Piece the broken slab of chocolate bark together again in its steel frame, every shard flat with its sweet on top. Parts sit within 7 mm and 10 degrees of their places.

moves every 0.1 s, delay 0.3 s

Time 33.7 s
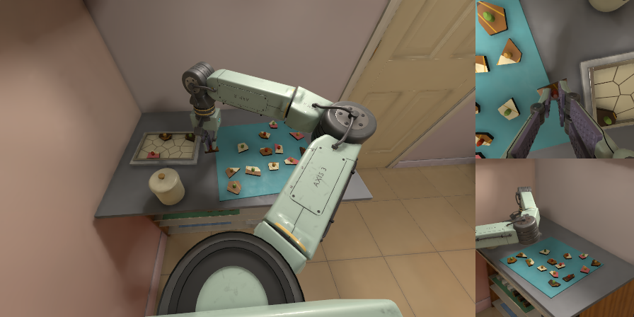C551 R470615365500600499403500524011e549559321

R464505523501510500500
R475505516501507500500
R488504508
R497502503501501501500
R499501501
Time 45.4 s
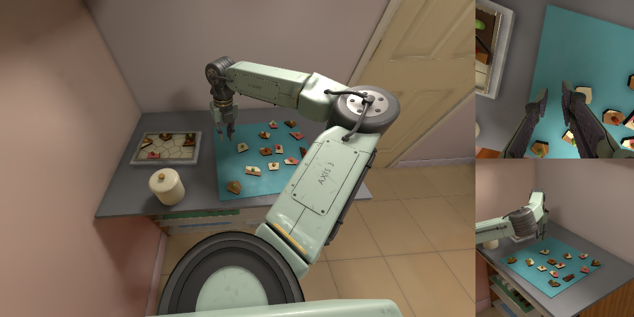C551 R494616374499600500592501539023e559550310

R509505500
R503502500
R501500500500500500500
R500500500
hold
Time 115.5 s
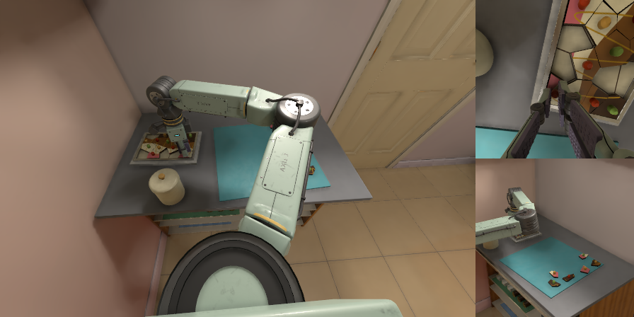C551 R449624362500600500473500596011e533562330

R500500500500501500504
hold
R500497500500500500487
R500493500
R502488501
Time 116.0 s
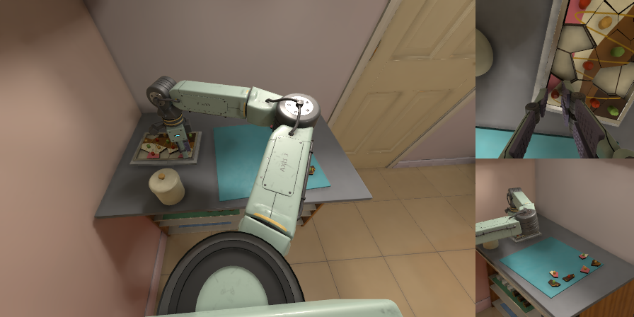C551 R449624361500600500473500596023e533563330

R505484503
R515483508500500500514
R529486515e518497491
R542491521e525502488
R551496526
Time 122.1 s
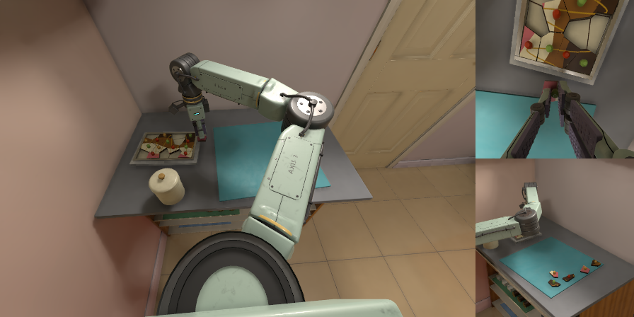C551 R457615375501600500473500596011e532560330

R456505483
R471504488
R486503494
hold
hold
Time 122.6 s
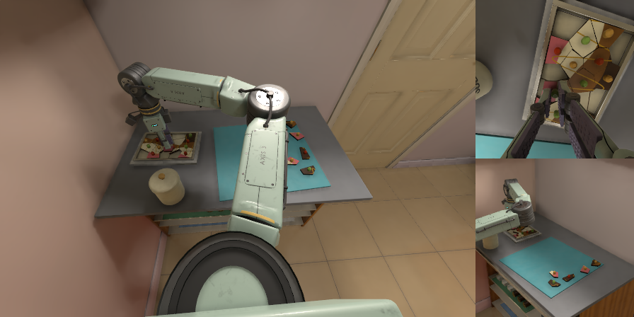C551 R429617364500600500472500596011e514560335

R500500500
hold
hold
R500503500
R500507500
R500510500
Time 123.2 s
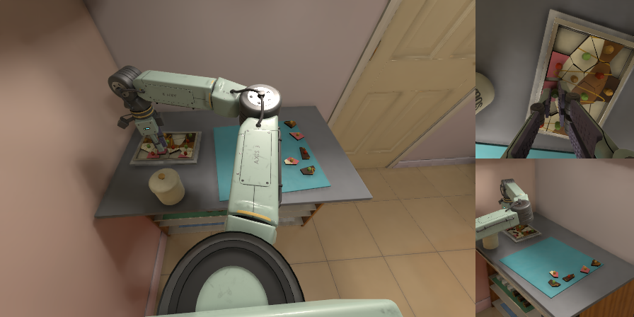C551 R427618363500600500472500596011e513560336

R500510500
R500509500
R500508500
R501505500
R501503500
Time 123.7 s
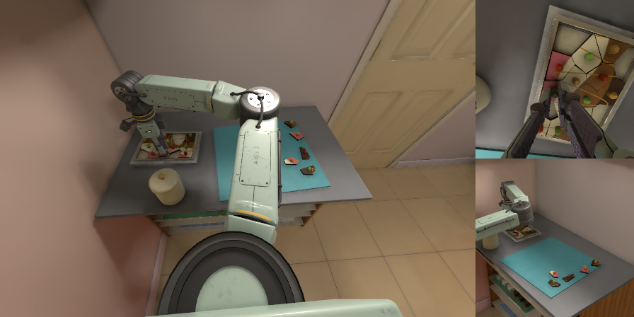C551 R427622363500600500472500596011e513562336

hold
hold
R500501500500500500508
hold
hold
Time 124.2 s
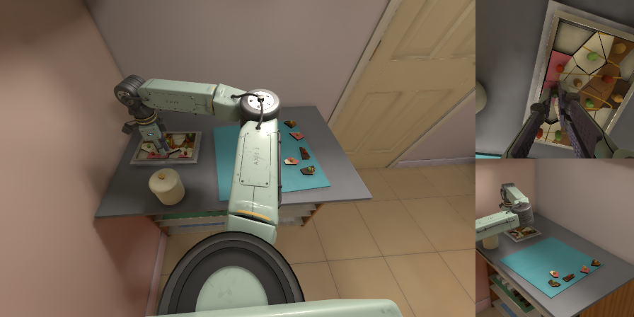C551 R427624363500600500472500596011e513563336

hold
R500500500500500500504
hold
R500497500500500500487
R500493500
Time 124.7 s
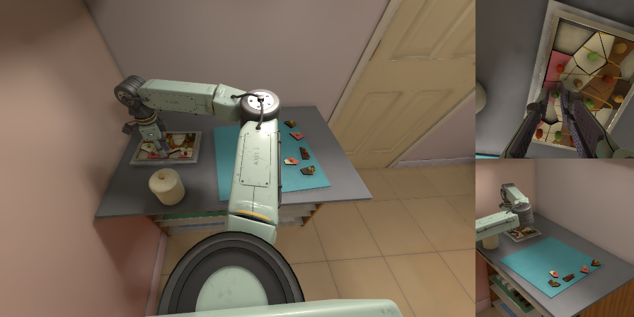C551 R427624363500600500472500596022e513563336

R502488500
R506483500
R518483499500499500515
R534486498
R549491497499499500500
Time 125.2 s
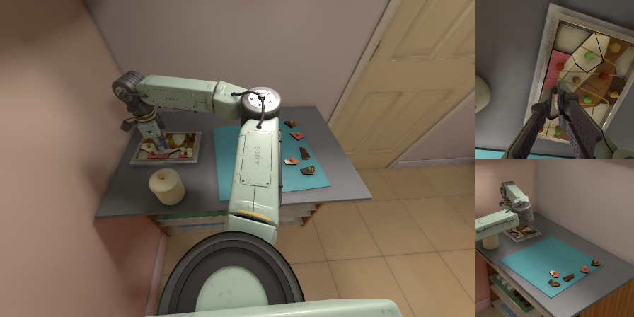C551 R428619363500600500472500596008e514561336

R560497496499498500500
R565500496e556504477
R567500496500498499500e555506473
R567500496499497499500
R566500496
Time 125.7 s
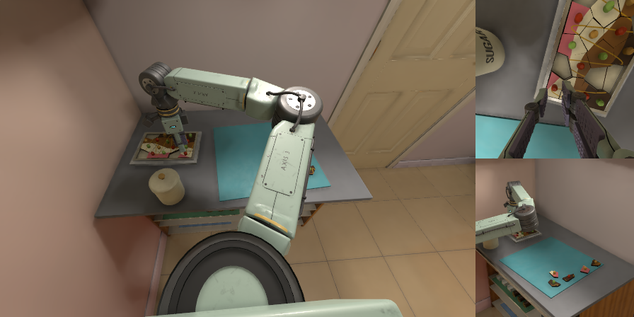C551 R455615361499600500470499595023e539559327

R567501496499498500500
R565501496500498500500
R565500496500498499500
R565500496500498499500
R567500496499498499500
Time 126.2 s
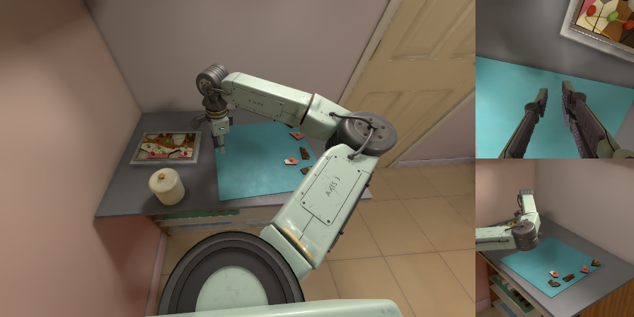C551 R495615358499600500465499594023e566562306

R567500496499498499500
R567501496500498499500
R565504496500498499500
R560507496500498499500
R554509497
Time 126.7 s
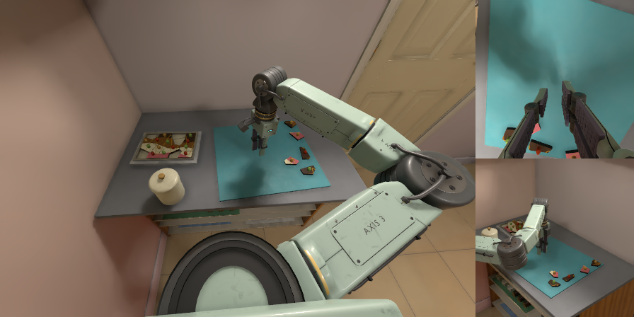C551 R528615356500600500462500592023e581565283

R540509498500499500500
R522507499
R510505499
R503502500500500499500
hold
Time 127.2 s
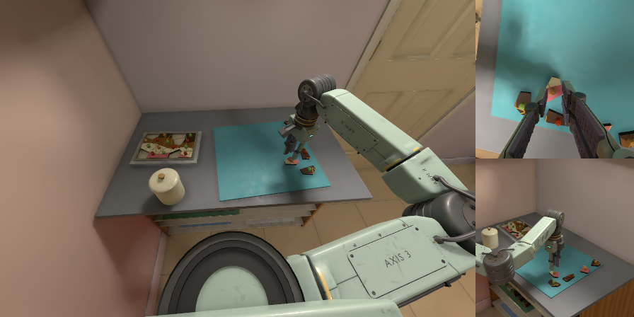C551 R553619354499600500459500591023e586569270

hold
hold
hold
R499505500
R499510500
R499512500
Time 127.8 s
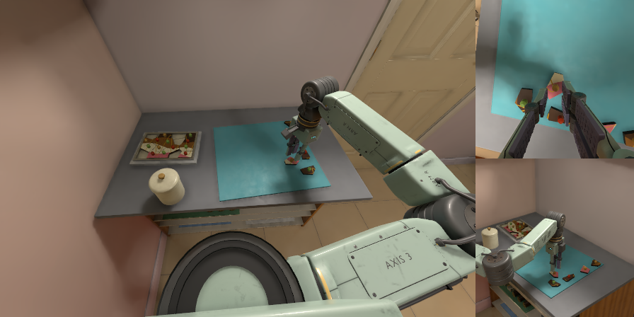C551 R554619354500600500459500591023e586569270

R500511500500500500496e500508501
R500509500e500507501
R500505500e500506501
R500502500e500501500
hold
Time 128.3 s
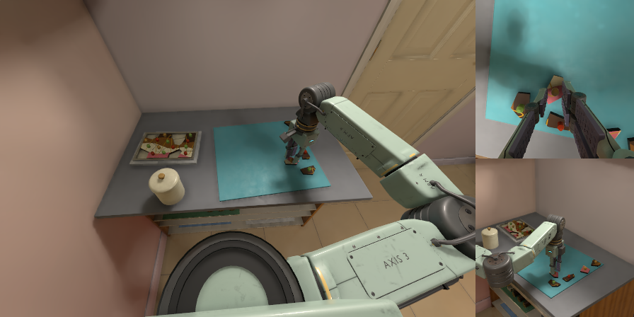C551 R553624354500600500459500591021e586572270

hold
R500499500500500500490
hold
hold
hold
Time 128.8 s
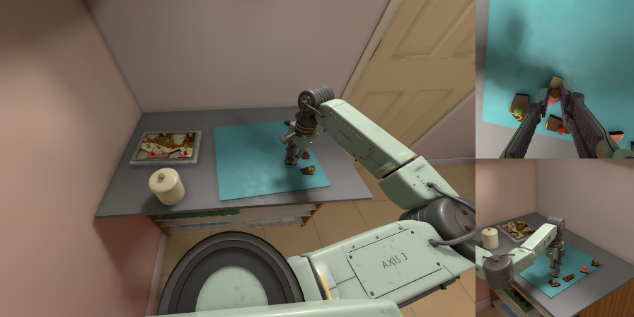C551 R553625354500600500459500591019e586572270

hold
hold
R500495500500500500497
R499488500
R496482500500502500500
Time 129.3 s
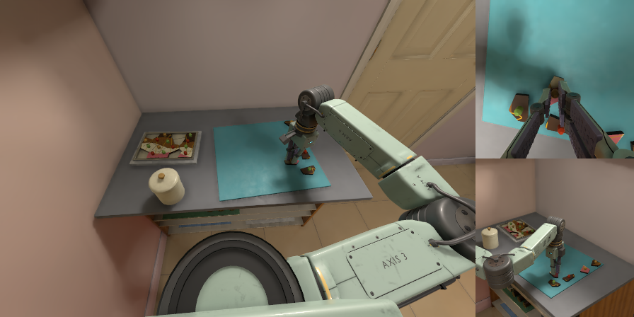C551 R553625354500600500459500591011e586572270

R489479501500507500500
R473481502500517500500
R457486503500527500500
R444493504500534500500
R436498504500540500500
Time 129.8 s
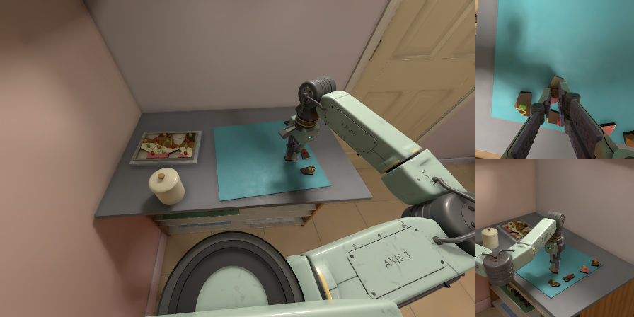C551 R549617354500600500467500594011e585567273

R432500504500543501500
R432500504500543501500
R433500505500542501500e473490542
R433500505500543501500
R431500505500544501500
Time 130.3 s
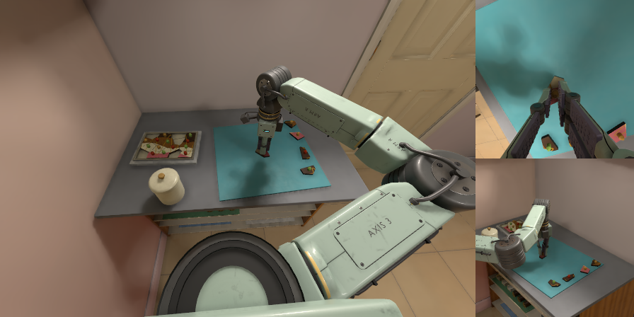C551 R516614357500600500537500593011e575559292

R432500504500543500500
R433500504501543500500
R433500505501543501500
R432501505500543501500
R434502505500542501500
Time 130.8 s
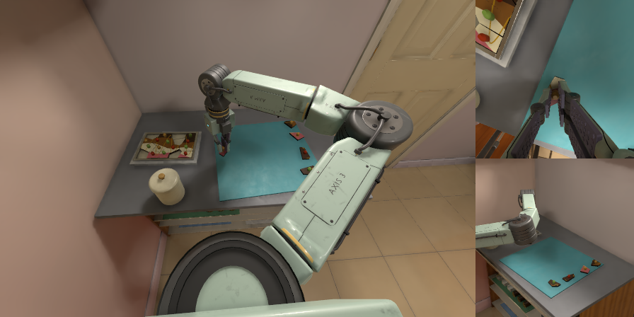C551 R479615359501600499592499538011e554552315

R441503504501538501500
R449505504501533501500
R467505503501522500500
R484503502501511501500
R495501501500504501500
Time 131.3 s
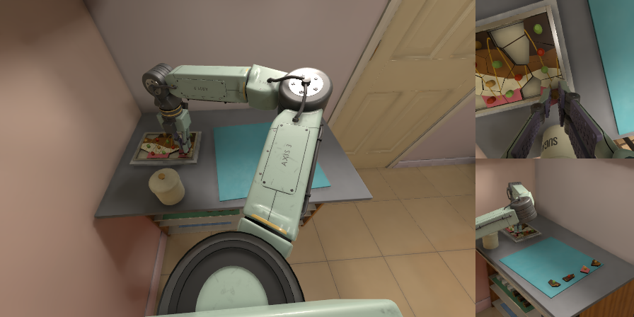C551 R444616362500600500593499464011e525547329

hold
hold
hold
R501503501
R501507501500499500500
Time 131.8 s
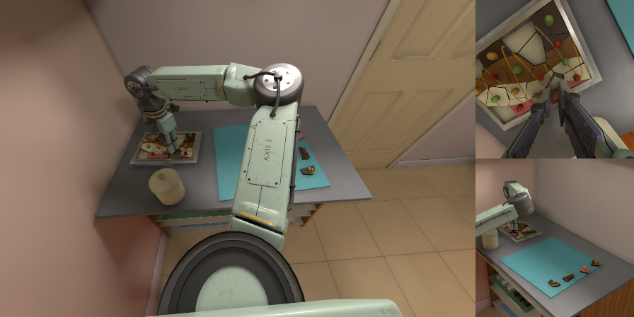C551 R437617362500600500587499450011e521547331

R501510501
R500510500
R500509500
R500507500
R500505500
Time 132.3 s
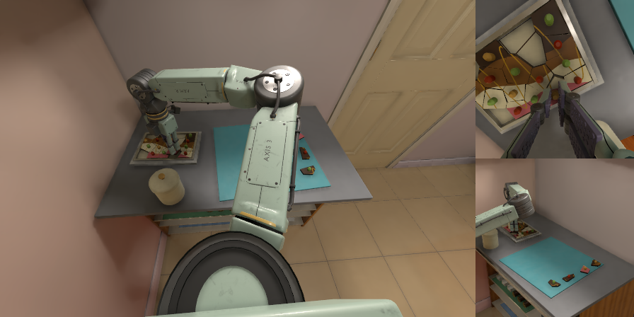C551 R438621363500600500587500451011e521549331

R500503500
hold
hold
R500500500
hold
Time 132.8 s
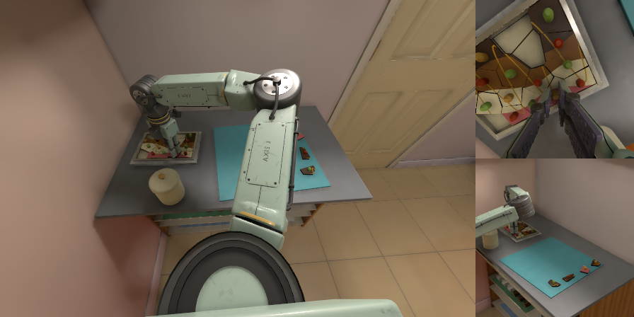C551 R438624363500600500587500451011e521550331

R500500500500500500508
hold
hold
hold
R500500500500500500504
hold
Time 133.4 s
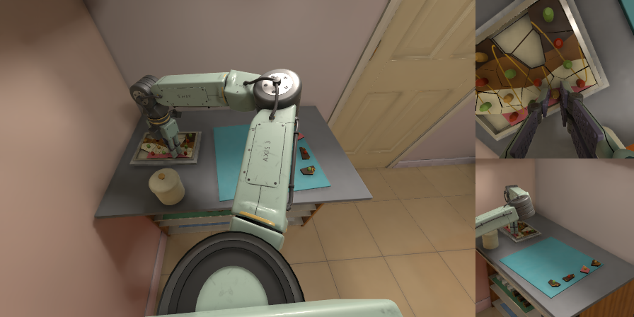C551 R438624363500600500587500451019e521550331

R500499500500500500487
R500496500
R501491500
R504485501500499500500
R510482503500498500510
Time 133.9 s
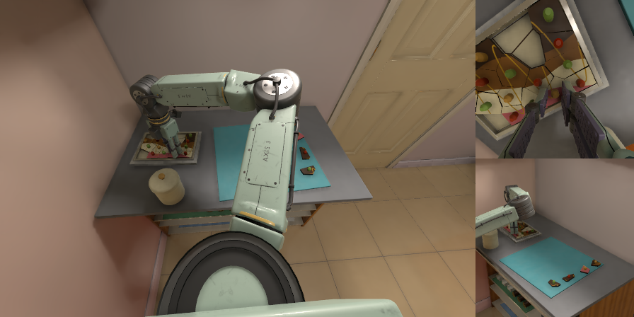C551 R438623363500600500587500451023e521550331

R524485506500494500500e519497493
R539489508500490500503e532500489
R551494511500487500500e540503485
R557498513500486500500
R560500514500486500500
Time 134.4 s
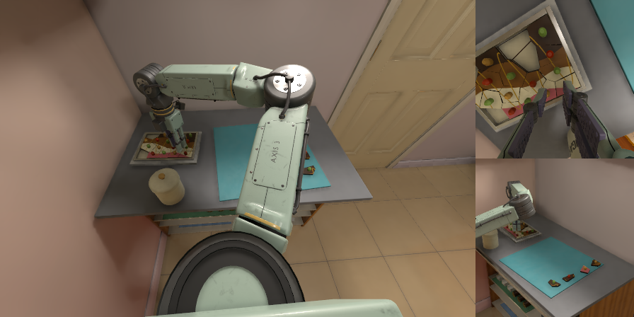C551 R451615365500600500592500461030e530548328

R560500513500485500500
R559500513500485499500
R561501514500485499500
R560501513500485499500
R561500513500485500500
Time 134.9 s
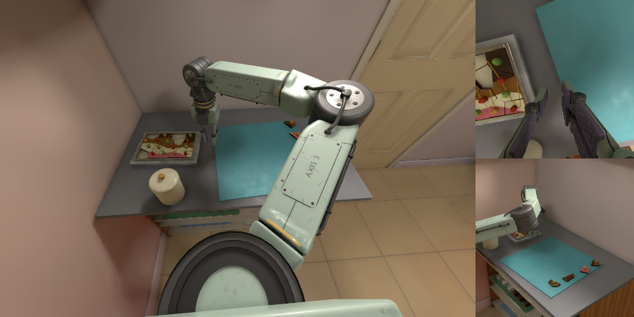C551 R480615372500600500599500485023e552550316

R560499514500485500500
R561500514500485499500
R559501513500485499500
R560500513500485499500
R561500514500485499500
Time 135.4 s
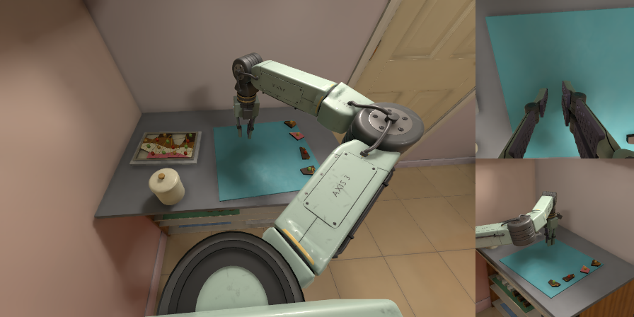C551 R514615379499600500599501514023e565554305

R561500514500485500500
R559503513500485500500
R559505513501485499500
R554508512501486499500
R544510510500488499500
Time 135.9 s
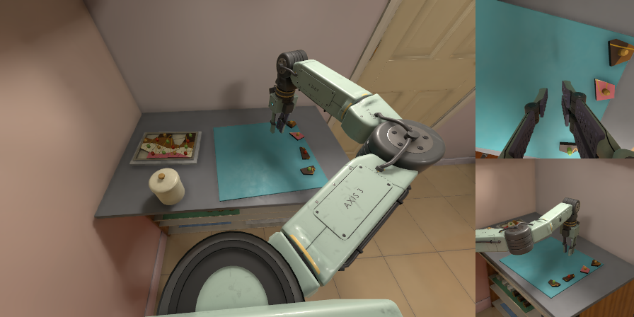C551 R547615386499600499591501541023e571558299

R529509507500492499500
R514506504
R503503502501499499500
hold
hold
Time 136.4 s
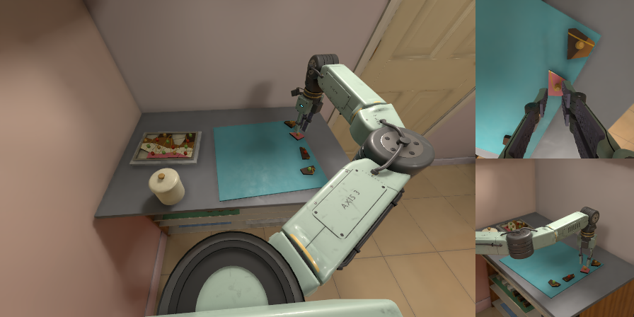C551 R568619390499600499583501556023e571562300

R500500501
hold
hold
R500505500
R500509501
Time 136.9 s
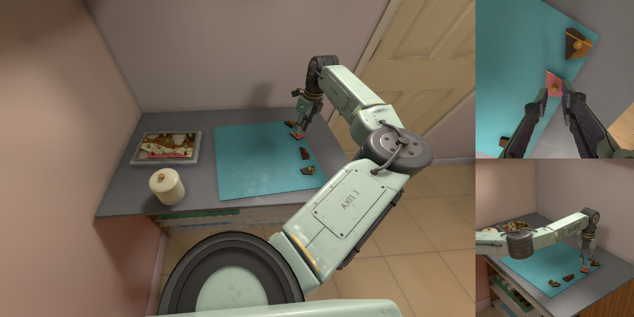C551 R568620391500600500582500557023e571562300

R500512501
R500511500500500500496
R500509500
R500506500
hold
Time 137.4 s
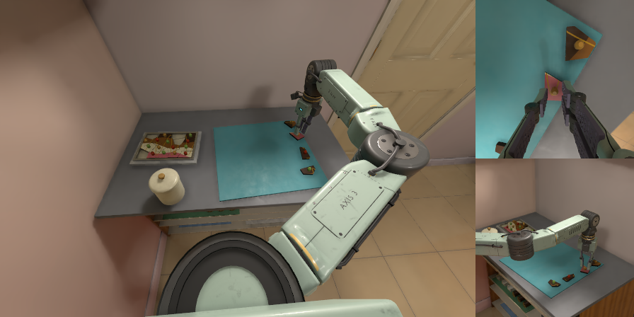C551 R568625391500600500582500557020e571565301

hold
R500500500500500500490
hold
hold
hold
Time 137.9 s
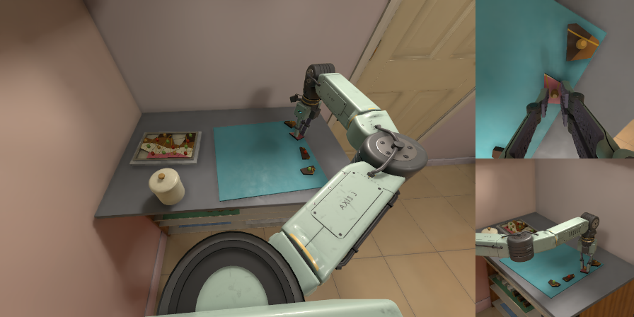C551 R568626391500600500582500557013e571565301

hold
hold
R500494500
R499488500
R496482499
R490479498500501500500
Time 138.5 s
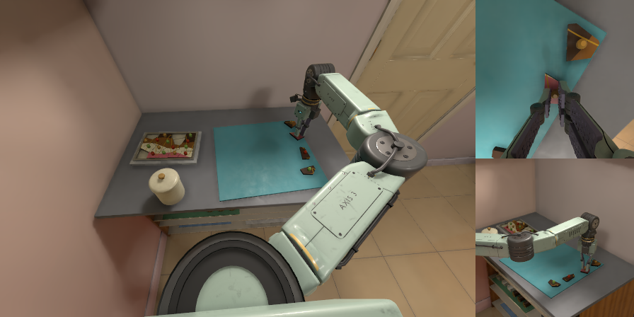C551 R568626391500600500582500557011e571565301

R476481496500502500500
R460486493500504500500
R447492491500505500500
R441498489500505500500
R437501488499505501500
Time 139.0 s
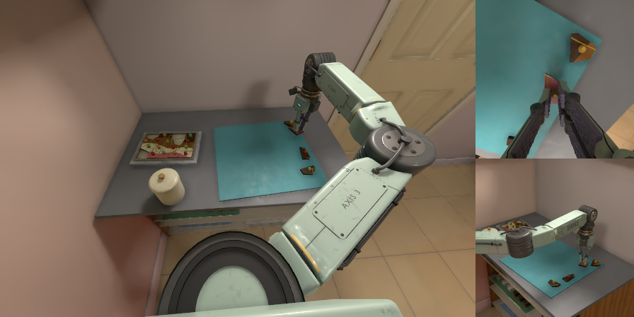C551 R557615389500600500584500554011e571559300

R436500488499506501500e491499511
R436500489500506500500
R438500489500506500500
R437500489500506501500
R438500489500506501500
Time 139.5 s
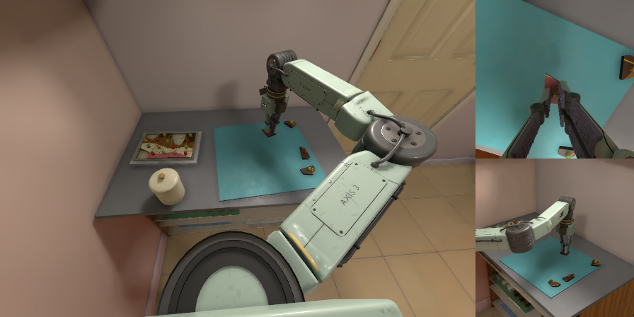C551 R527615384500600500589500546011e567557304

R437500488499506501500
R437500488499506501500
R438500489500505501500
R437500489500505500500
R436500489500506500500
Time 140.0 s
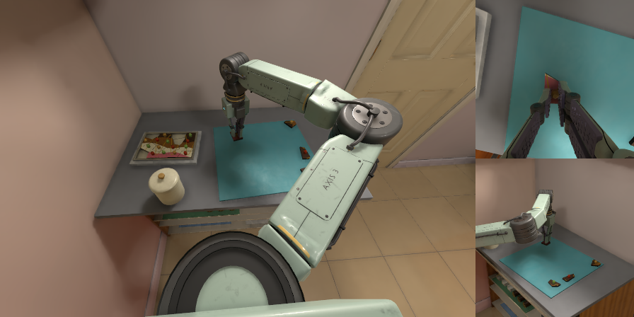C551 R492615378500600500594500535011e554554315

R437500489500506501500
R438500489500506501500
R437499488500506500500
R436499488500506500500
R436500488501505501500e449503515
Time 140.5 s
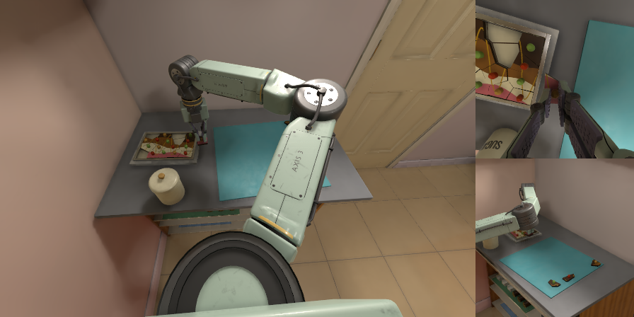C551 R454615371500600499597500524011e533551328

R439502489501505501500
R439503489500506501500
R444504490500505501500
R453504492501504500500
R471504495501503500500
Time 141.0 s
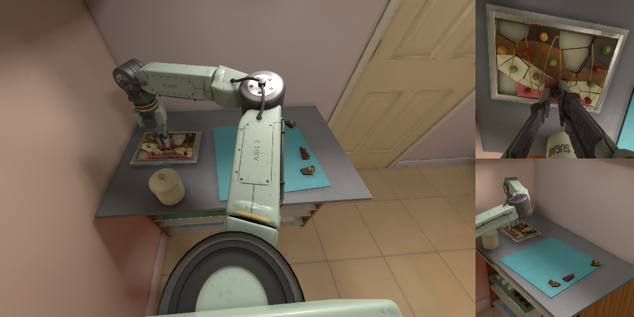C551 R419616365500600499599500513011e504553335

R486503497
R495502500
R499501501500500501500
hold
hold
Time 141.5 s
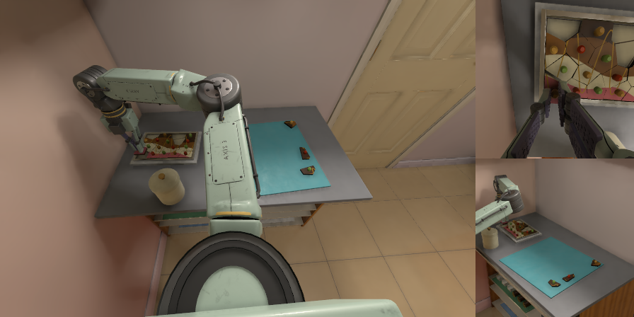C551 R405617362501600500600499509011e491554335

R501503500
R501507500
R500510500
R500510500
R500508500
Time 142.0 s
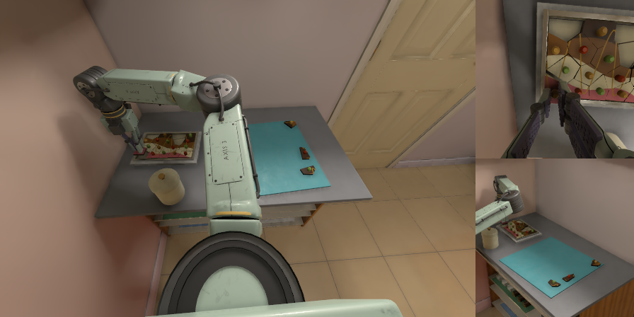C551 R405619363500600500600500509011e491555336

R500507500
R500505500
R500503500
hold
R500501500
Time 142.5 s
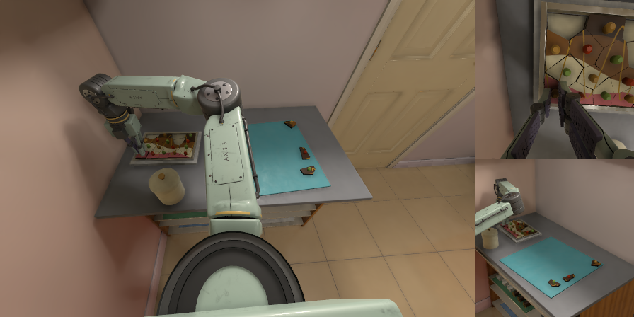C551 R405623363500600500600500509011e491557336

hold
hold
R500501500500500500508
hold
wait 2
R500499500500500500504
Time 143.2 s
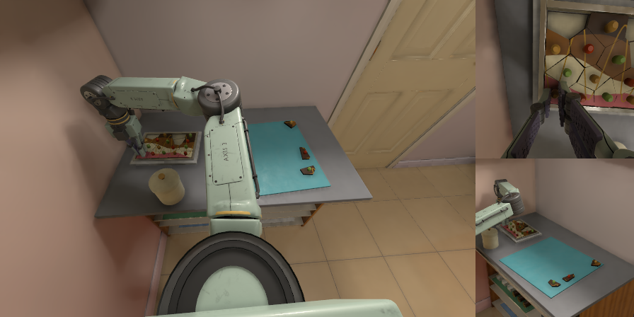C551 R405624363500600500600500509012e491557336

hold
R500497500500500500487
R500494500
R502488500
R506483501
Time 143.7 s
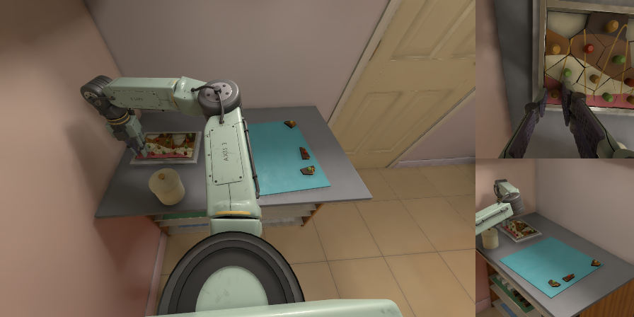C551 R405623362500600500600500509023e491557336

R517483501500500500510
R533486500
R548491501
R557496501500499500500
R561500501
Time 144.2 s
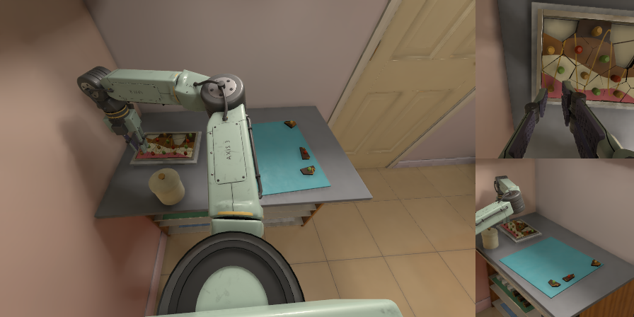C551 R413616363500600500600500509030e499552335

R563501501499499499490
R565501501499499499500
R563500501e553502480
R563500501
R563501501499499499500
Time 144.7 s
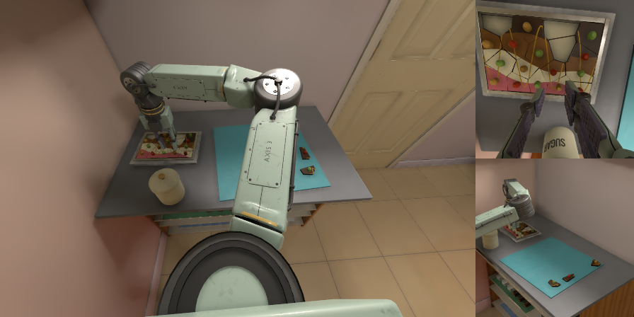C551 R443615363500600501600500510029e530550328

R563500502
R565500502499499500500
R564500501500499500500
R562500501500499499500
R563500501
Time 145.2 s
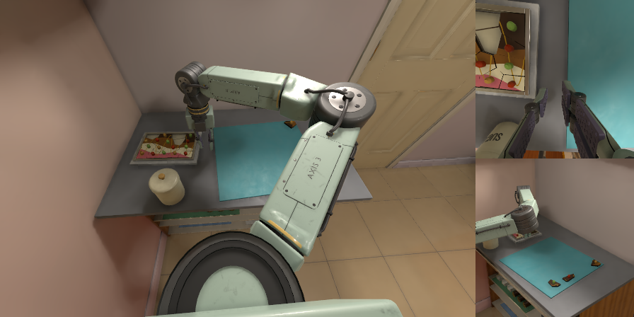C551 R478615363500600500599500511023e557551313

R564501501
R564500501500499500500
R564500501e522509468
R562500501500499499500
R563500502
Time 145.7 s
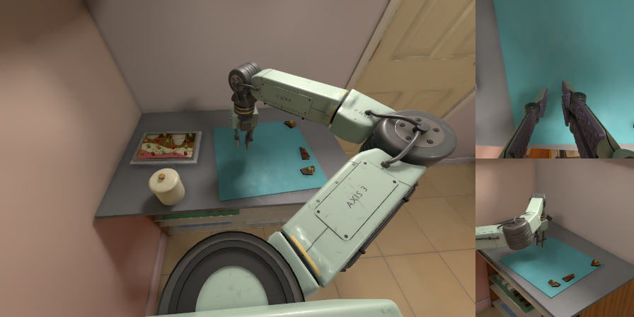C551 R513615364500600500599500513023e573553293

R563501502
R564504501499499499500
R559507500
R552509501
R539509501
